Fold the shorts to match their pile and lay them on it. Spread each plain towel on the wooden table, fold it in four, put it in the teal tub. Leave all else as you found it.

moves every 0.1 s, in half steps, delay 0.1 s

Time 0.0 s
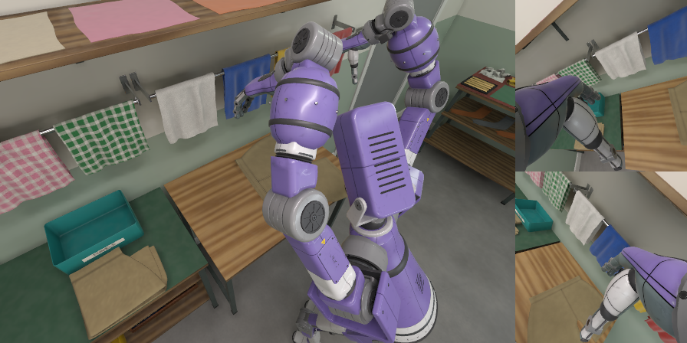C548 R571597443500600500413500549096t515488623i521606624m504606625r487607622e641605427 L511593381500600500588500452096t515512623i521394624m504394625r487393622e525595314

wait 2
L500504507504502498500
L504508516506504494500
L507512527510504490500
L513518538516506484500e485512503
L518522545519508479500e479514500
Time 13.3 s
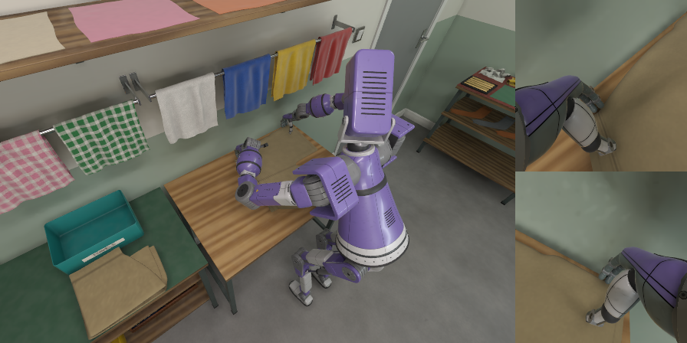C548 R556753567500600500449500586060t515509625i521584625m504584625r488585622e624666513 L492753499500600500551500414060t515491624i521416626m504416625r488415622e502706402

hold
R500502500 L500502500
R500504500 L500506500
R501506498 L500508500
R503506499 L500506500
hold
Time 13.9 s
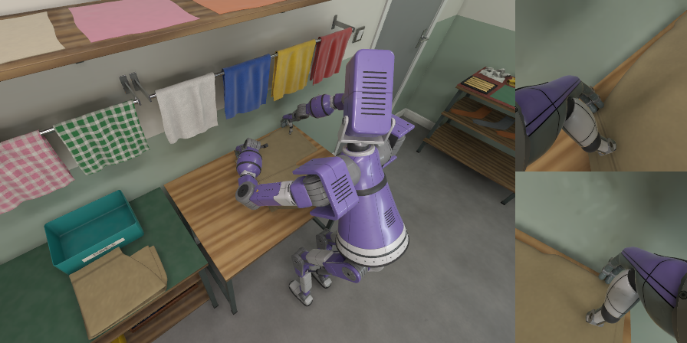C548 R557754567500600500449500586060t515509625i521584625m504584625r488585622e624666513 L492755499500600500551500414060t515491624i521416626m504416625r488415622e502707402

hold
hold
R503488495
R509476489
R517460482
R526448476
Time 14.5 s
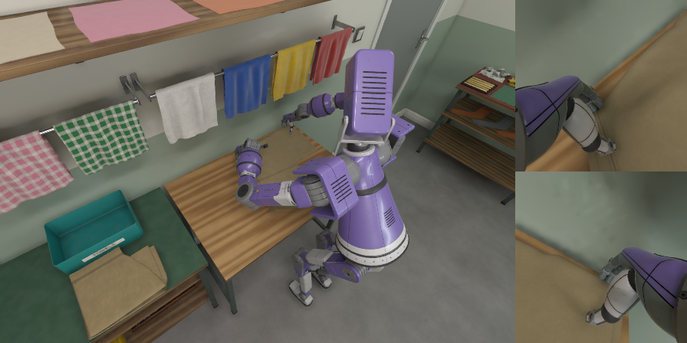C548 R557752566500600500449500586060t515509625i521584625m504584625r488585622e626664513 L492755499500600500551500414060t515491624i521416626m504416625r488415622e502707402

R533444471
R540450467
R548456465
R552462466
R559466465
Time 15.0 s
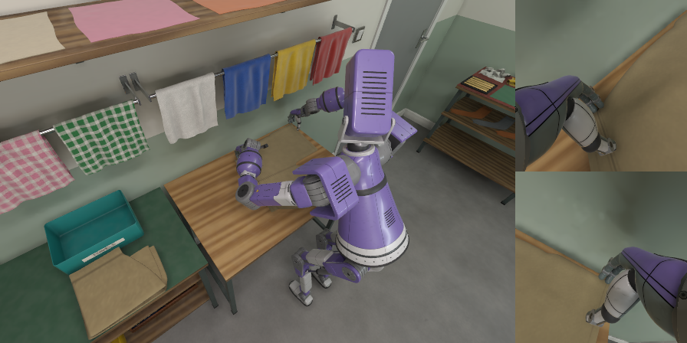C548 R567738558500600501449499586060t515509625i521584625m504584625r488585622e642653513 L492755499500600500551500414060t515491624i521416626m504416625r488415622e502707402

R565468464
R569470464
R571472465
R574472464
R574474464e591518458
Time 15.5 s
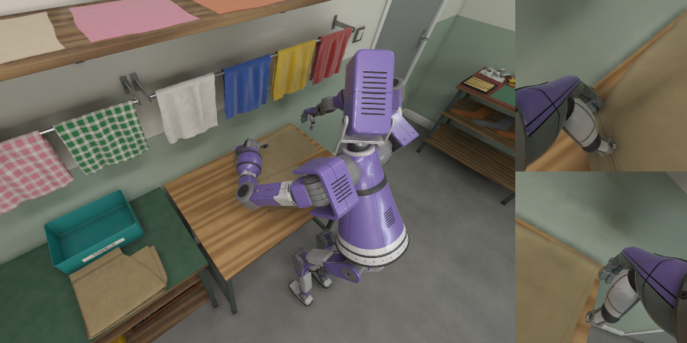C548 R585729548500600501449499586060t515509625i521584625m504584625r488585622e664649508 L492755499500600500551500414060t515491624i521416626m504416625r488415622e502707402

R565476468
R558478471
R545482478498500499500
R530488485
R516494493
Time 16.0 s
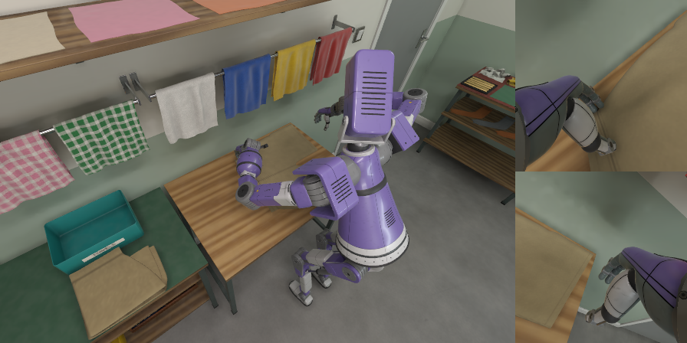C548 R602723540500600501449499586060t515509625i521584625m504584625r488585622e685655497 L492755499500600500551500414060t515491624i521416626m504416625r488415622e502707402

R505498499
hold
hold
hold
R505500503500502500500
R513498510501504498500
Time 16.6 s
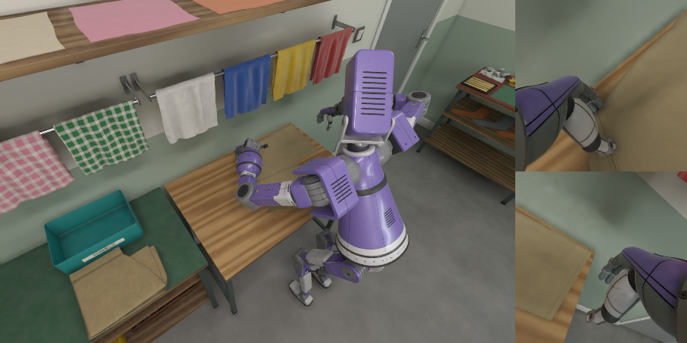C548 R604722539500600500449500586060t515509625i521584625m504584625r488585622e687656495 L492755499500600500551500414060t515491624i521416626m504416625r488415622e502707402

R523496516504506498500
R531496518504508498500
R538496522504510498500
R543496525505512499500
R548500525504514498500
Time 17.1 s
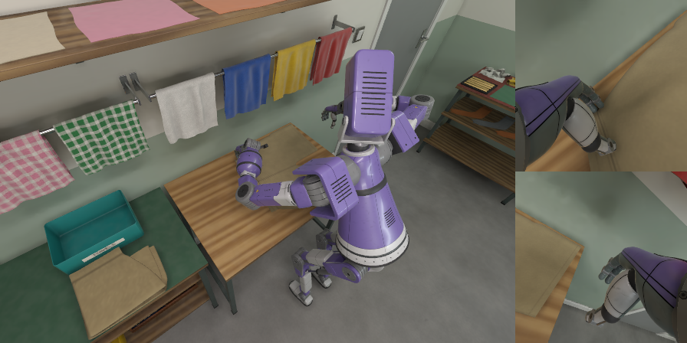C548 R612721544502600503455498589060t515509625i521584625m504584625r488585622e690659492 L492755499500600500551500414060t515491624i521416626m504416625r488415622e502707402

R549504524504516498500
R545508519503514499500e516524480
R539512516500514500500e515546479 Le498502499
R530518513497512501500e508558482
R517524510496510502500e498566487
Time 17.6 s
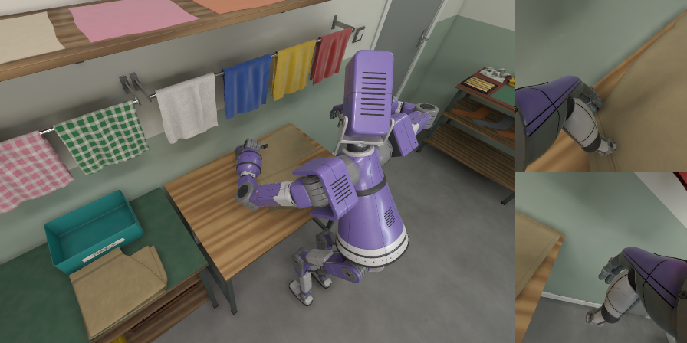C548 R624722549503600505467497595060t515509625i521584625m504584625r488585622e695666486 L492755499500600500551500414060t515491624i521416626m504416625r488415622e502707402

R503532506496508502500e494568490
R486532501496504502500e486564496
R470528499495500504500e475562504
R455524497495496504500e466560510
R445520496496492502500e459554515
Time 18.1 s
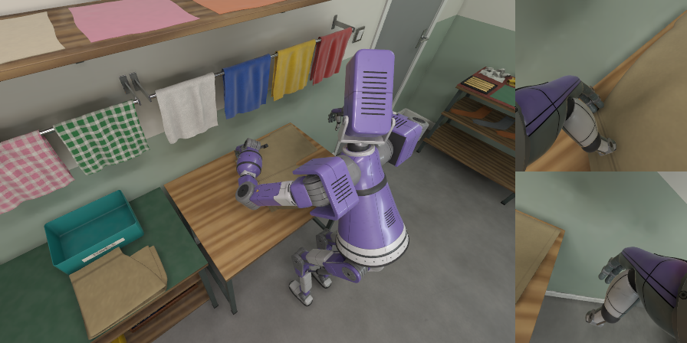C548 R621730550500600500471500596060t515509625i521584625m504584625r488585622e692683484 L492755499500600500551500414060t515491624i521416626m504416625r488415622e502707402

R436514495496490502500
R427508495498488503500
R423502493499486502500e448534525
R426496492500486500500e451522525
R431490492502486501500e452516523
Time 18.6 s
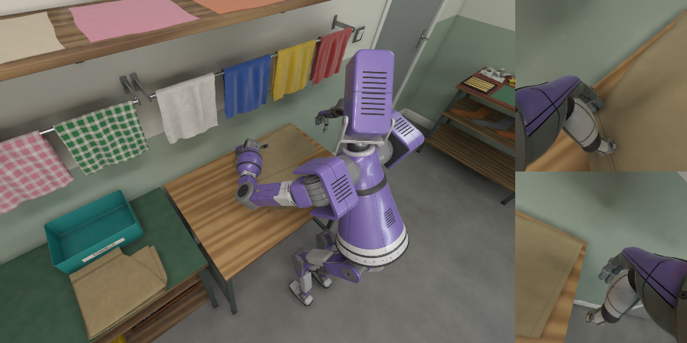C548 R602733548499600497461502592060t515509625i521584625m504584625r488585622e679696490 L492755499500600500551500414060t515491624i521416626m504416625r488415622e502707402

R435488492502486501500e456512521
R444488493503488499500e461508519
R456488493503490499500e468504516
R466490494503492499500e477502512
R479492497503494499500e486500508
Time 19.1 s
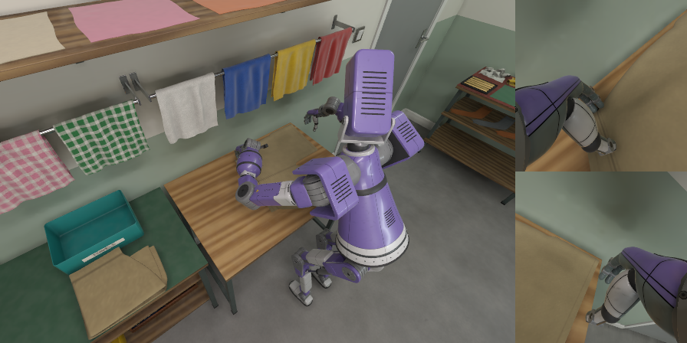C548 R587730546500600499451501587060t515509625i521584625m504584625r488585622e667698496 L492755499500600500551500414060t515491624i521416626m504416625r488415622e502707402

R489496498
hold
hold
hold
R492504507
R481510512
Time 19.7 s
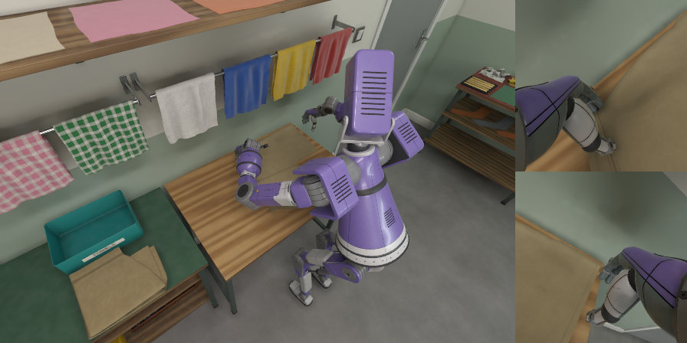C548 R585729546500600500449500586060t515509625i521584625m504584625r488585622e665699497 L492755499500600500551500414060t515491624i521416626m504416625r488415622e502707402

R467514520
R457516526
R449522533
R444522537
R441524538
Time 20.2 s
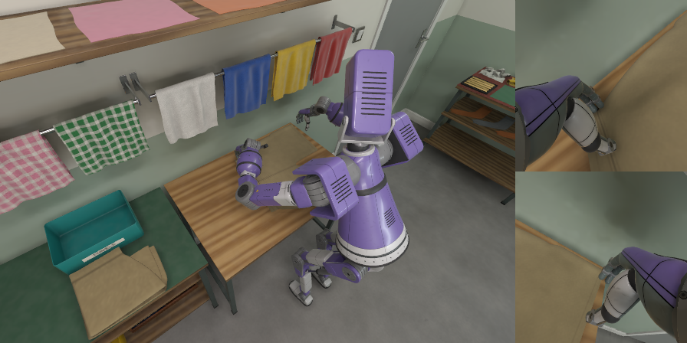C548 R575733552500600500449501586060t515509625i521584625m504584625r488585622e654702499 L492755499500600500551500414060t515491624i521416626m504416625r488415622e502707402

R445524535502500501500
R450526534
R457530531
R465536528
R477540524
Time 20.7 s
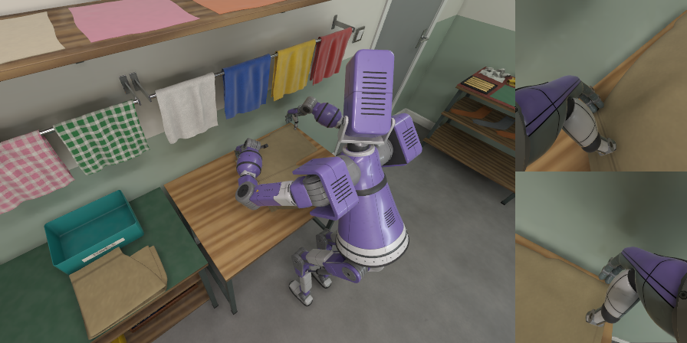C548 R561741561500600499449501586060t515509625i521584625m504584625r488585622e636703501 L492755499500600500551500414060t515491624i521416626m504416625r488415622e502707402

R485548519
R489548515
R494540510
R498530508
R498516503
